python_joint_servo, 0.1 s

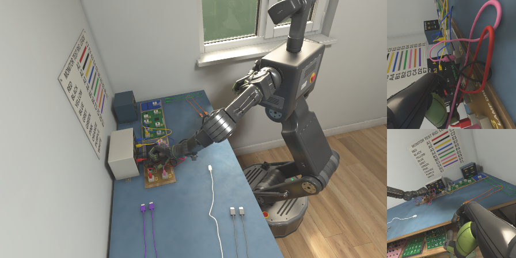R joints 6 36 -29 129 79 -58 29, 275 1 134, -49 72 -50, 82 57 0, 9, tips 18 30 106, 18 64 108, 7 43 74, -10 40 66, -21 39 59. L joints 63 99 -115 105 -37 -44 75, 337 648 55, 26 82 -51, -96 26 -6, 10, tips 17 -29 107, 18 -64 108, 6 -43 74, -10 -40 66, -22 -39 59. Torso joints 426. Base. Camera -378 1005 898, 56 -52 -65, -72 -68 -9
right.servo_j([0.113, 0.626, -0.500, 2.248, 1.378, -1.007, 0.501])
right.gripper.move(0.009)
right.move_thumb(0.018, 0.030, 0.106)
right.move_index(0.018, 0.064, 0.108)
right.move_middle(0.007, 0.043, 0.074)
right.move_ring(-0.010, 0.040, 0.066)
right.move_little(-0.021, 0.039, 0.059)
left.servo_j([1.093, 1.734, -2.005, 1.832, -0.652, -0.773, 1.303])
left.gripper.move(0.010)
left.move_thumb(0.017, -0.029, 0.107)
left.move_index(0.018, -0.064, 0.108)
left.move_middle(0.006, -0.043, 0.074)
left.move_ring(-0.010, -0.040, 0.066)
left.move_little(-0.022, -0.039, 0.059)
torso.move(0.426)
base.move(0.000, 0.000, 0.000)

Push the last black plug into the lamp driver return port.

right.move_thumb(0.017, 0.029, 0.106)
right.move_index(0.017, 0.064, 0.108)
left.servo_j([1.091, 1.748, -1.998, 1.864, -0.640, -0.784, 1.280])
left.gripper.move(0.015)
left.move_thumb(0.017, -0.024, 0.107)
left.move_index(0.018, -0.068, 0.108)
left.move_middle(0.006, -0.044, 0.074)
left.move_ring(-0.010, -0.040, 0.065)
left.move_little(-0.021, -0.039, 0.059)
